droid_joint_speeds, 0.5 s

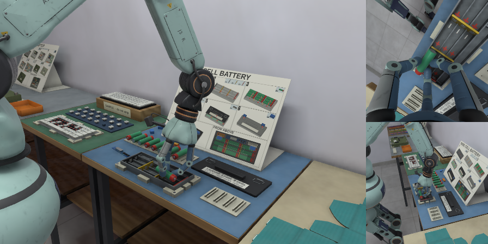R joints 24 36 113 2 42 -31, 319 -162 48, -30 10 -95, 95 9 -29, 17, tips 0 -21 147, 11 9 146, -12 9 145. Torso joints 274. Base. Camera -168 -658 442, 69 63 -34, 68 -73 2

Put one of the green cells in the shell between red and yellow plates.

[0.02, 0.04, -0.03, 0.05, 0.01, -0.07, 0.98, 0.000, 0.000, 0.000, 0.000, 0.000, 0.000, 0.000, 0.000, 0.000, 0.000, 0.000, 0.000, 0.000]
